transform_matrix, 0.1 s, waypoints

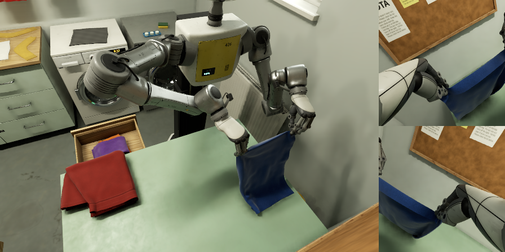R 568 -122 1116, 31 22 -93, 93 14 34, 0, tips 18 49 133, 27 53 135, 4 52 135, -11 51 131. L 569 132 1116, 30 -22 -93, -93 13 -34, 0, tips 17 -42 134, 27 -56 136, 9 -55 135, -11 -52 131. Base. Camera 883 -505 1748, -59 30 -75, 40 91 5
right matrix: -0.200 0.931 0.305 0.568 0.966 0.136 0.220 -0.122 0.163 0.339 -0.927 1.116; gripper: 0.000; thumb: 0.018 0.049 0.133; index: 0.027 0.053 0.135; middle: 0.004 0.052 0.135; ring: -0.011 0.051 0.131
left matrix: -0.198 -0.933 0.302 0.569 -0.966 0.134 -0.220 0.132 0.165 -0.335 -0.927 1.116; gripper: 0.000; thumb: 0.017 -0.042 0.134; index: 0.027 -0.056 0.136; middle: 0.009 -0.055 0.135; ring: -0.011 -0.052 0.131
base: 0.000 0.000 0.000

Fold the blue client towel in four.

right matrix: -0.201 0.931 0.306 0.567 0.966 0.136 0.221 -0.122 0.164 0.340 -0.926 1.117; thumb: 0.023 0.084 0.111; index: 0.018 0.028 0.122; middle: 0.006 0.040 0.128
left matrix: -0.198 -0.932 0.304 0.568 -0.967 0.134 -0.219 0.131 0.163 -0.337 -0.927 1.117; thumb: 0.023 -0.084 0.111; index: 0.018 -0.029 0.122; middle: 0.005 -0.042 0.127
base: -0.057 -0.027 0.002
